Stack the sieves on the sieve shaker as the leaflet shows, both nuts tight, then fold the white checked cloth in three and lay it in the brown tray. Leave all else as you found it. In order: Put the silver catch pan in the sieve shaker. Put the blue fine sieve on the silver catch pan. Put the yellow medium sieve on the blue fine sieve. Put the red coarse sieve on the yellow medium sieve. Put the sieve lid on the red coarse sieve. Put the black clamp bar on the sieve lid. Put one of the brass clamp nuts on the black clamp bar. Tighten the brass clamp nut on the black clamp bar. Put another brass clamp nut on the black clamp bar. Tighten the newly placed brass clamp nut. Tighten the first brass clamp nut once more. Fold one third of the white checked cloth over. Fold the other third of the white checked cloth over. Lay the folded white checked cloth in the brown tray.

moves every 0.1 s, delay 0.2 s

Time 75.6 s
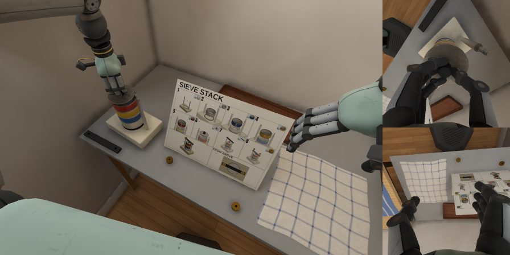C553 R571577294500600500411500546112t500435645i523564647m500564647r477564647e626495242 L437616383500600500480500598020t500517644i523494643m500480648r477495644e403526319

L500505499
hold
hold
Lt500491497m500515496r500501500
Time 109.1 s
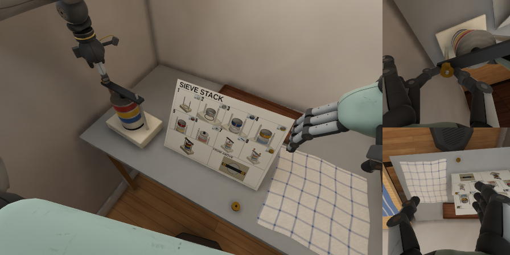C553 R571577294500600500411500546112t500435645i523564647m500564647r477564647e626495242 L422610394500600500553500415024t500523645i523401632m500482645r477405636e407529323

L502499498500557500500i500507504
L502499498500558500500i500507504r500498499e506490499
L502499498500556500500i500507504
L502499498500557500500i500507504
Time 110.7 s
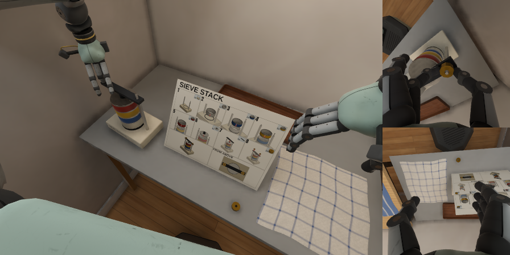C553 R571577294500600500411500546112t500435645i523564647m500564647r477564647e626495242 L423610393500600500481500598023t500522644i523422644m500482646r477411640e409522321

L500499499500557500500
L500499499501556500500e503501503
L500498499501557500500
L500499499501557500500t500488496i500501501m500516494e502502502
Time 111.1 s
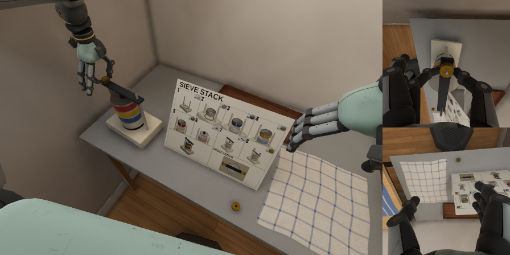C553 R571577294500600500411500546112t500435645i523564647m500564647r477564647e626495242 L422610393500600499562500579023t500522644i523422644m500482646r477411640e409521321

L501499499501556500500t500496499i500501500m500506498
L501499499500549500500t500501500i500500499m500500501
L501499499500510500500i500499500m500499500
L500499498500466500500t500501500i500499500
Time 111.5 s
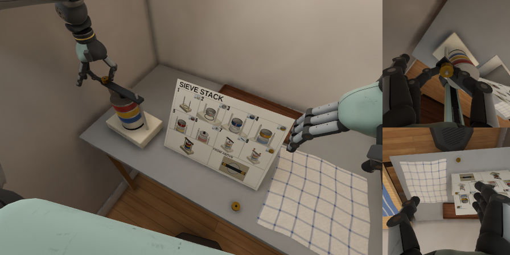C553 R571577294500600500411500546112t500435645i523564647m500564647r477564647e626495242 L422610394500600500599500516023t500522644i523422645m500481646r477411640e409521321

L500499498500446500500t500501500m500500499
L500499498500442500500t500503500i500499499m500498499
L500499498500442500500t500504500
L500499498500442500500t500503500
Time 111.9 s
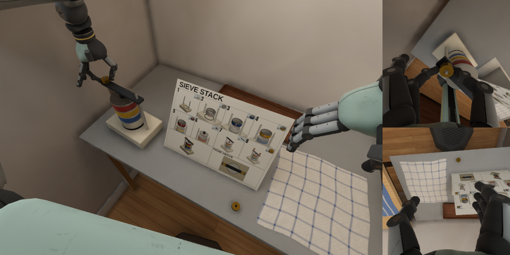C553 R571577294500600500411500546112t500435645i523564647m500564647r477564647e626495242 L422610394500600500598500521028t500524645i523421644m500479646r477411640e408523321

L501499498500442500500t500501500i500493497m500498500r500495497
L502499498500443500500i500486493m500498501r500494496e502503503
L501499498500444500500i500487492m500498501r500494496
L501498499500443500500i500487491r500494495e504501503
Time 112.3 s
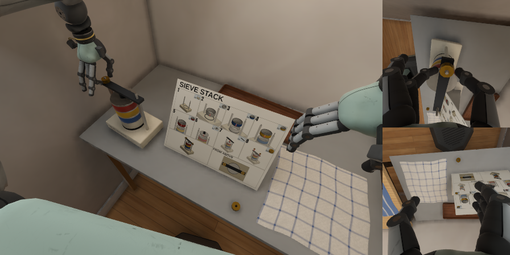C553 R571577294500600500411500546112t500435645i523564647m500564647r477564647e626495242 L423610393500600500546500589033t500527645i523420643m500477646r477411640e406527322

L501499499500442500500t500501500i500489492m500499500r500495496e505499503
L502498499500443500500i500493495r500493494
L501499499500443500500i500496497r500494495e504500503
L500500499500442500500i500498498
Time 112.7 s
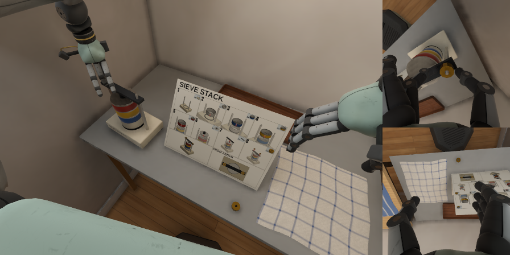C553 R571577294500600500411500546112t500435645i523564647m500564647r477564647e626495242 L423610393500600500453500588035t500527645i523402633m500475647r477404634e406527322

L501499499500443500500e505499503
L500499499499443499500
L501498499500442500500i500498498e505498502
L500499499500443500500
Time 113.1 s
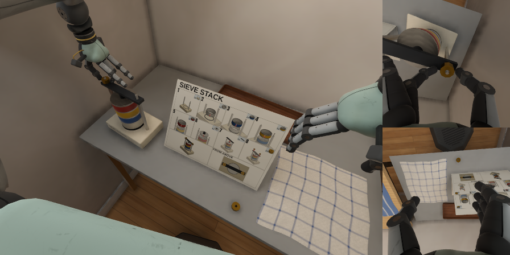C553 R571577294500600500411500546112t500435645i523564647m500564647r477564647e626495242 L423610394500600500402500521036t500528645i523399631m500474646r477398629e407528322

L500498499500443500500i500496497e503501502
L499500499500443500500e503501502
L500499499500442500500i500498498e504499502
L500499499500442500500
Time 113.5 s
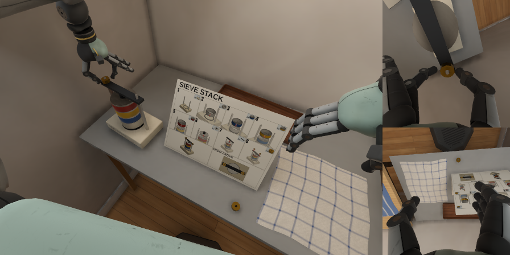C553 R571577294500600500411500546112t500435645i523564647m500564647r477564647e626495242 L423610394500600500421500439036t500528645i523399631m500474646r477397629e407528322

L500498499500443500500e503500502
L499499498500441500500t500499500m500501500
L500499498500443500500t500496500m500505500e501504502
L500500498500446500500
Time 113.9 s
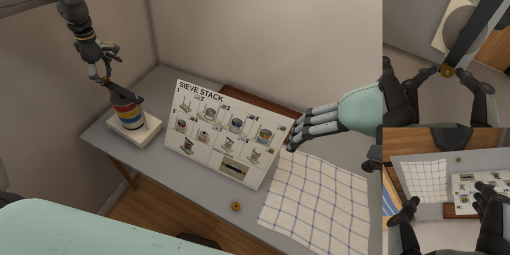C553 R571577294500600500411500546112t500435645i523564647m500564647r477564647e626495242 L423610394500600500496500400036t500528645i523397629m500474646r477397629e407528323

L500498499500467500500t500496500m500505500
L500499498500488500500t500496500m500504500
Lt500499500m500501500
Lt500494498i500503503m500508497r500501501
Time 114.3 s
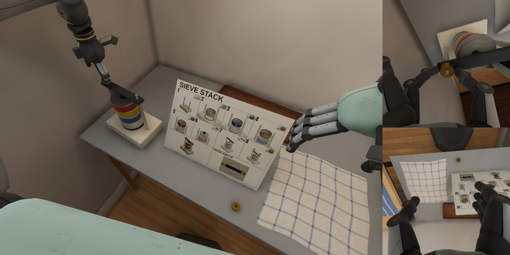C553 R571577294500600500411500546112t500435645i523564647m500564647r477564647e626496242 L422610394500600500563500422028t500525645i523397629m500479646r477397629e407530323

L500499499500504500500t500489496i500506505m500517493r500505504
L501499499500524500500t500485495i500506505m500522491r500508506
L501499499501546500500i500506505
L501498498501556500500t500485495i500506505m500521492r500506505e505491500
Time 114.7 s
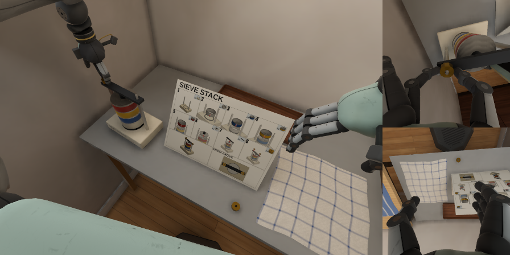C553 R571577294500600500411500546112t500435645i523564647m500564647r477564647e626496242 L422610394500600500562500422024t500523644i523399631m500481646r477399631e407530323

L501498498500558500500i500506505r500507504
L502499498500559500500t500485495i500507505r500507504
L502499499500557500500m500522491r500507504e506491499
L501499498500558500500r500507504
